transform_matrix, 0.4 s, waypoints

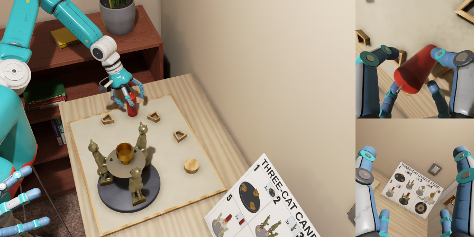R 404 -172 483, 74 67 -7, 63 -73 -25, 126, tips 0 -73 123, 72 0 123, 0 72 123, -72 0 123. L 332 486 85, 44 -17 -88, -83 -46 -32, 63, tips 0 38 123, 38 0 123, 0 -38 123, -38 0 123. Base. Camera 674 -409 1024, -12 66 -74, 98 21 2
right matrix: 0.216 0.635 0.742 0.404 -0.138 -0.733 0.667 -0.172 0.967 -0.246 -0.071 0.483; gripper: 0.126; thumb: 0.000 -0.073 0.123; index: 0.072 0.000 0.123; middle: 0.000 0.072 0.123; ring: -0.072 0.000 0.123
left matrix: 0.350 -0.825 0.443 0.332 -0.870 -0.462 -0.173 0.486 0.348 -0.325 -0.880 0.085; gripper: 0.063; thumb: 0.000 0.038 0.123; index: 0.038 0.000 0.123; middle: 0.000 -0.038 0.123; ring: -0.038 0.000 0.123
base: 0.000 0.000 0.000

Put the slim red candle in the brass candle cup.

right matrix: 0.215 0.635 0.742 0.404 -0.138 -0.732 0.667 -0.172 0.967 -0.246 -0.070 0.483
left matrix: 0.350 -0.825 0.443 0.331 -0.870 -0.462 -0.172 0.486 0.346 -0.325 -0.880 0.084; gripper: 0.041; thumb: 0.000 0.026 0.123; index: 0.026 0.000 0.123; middle: 0.000 -0.026 0.123; ring: -0.027 0.000 0.123
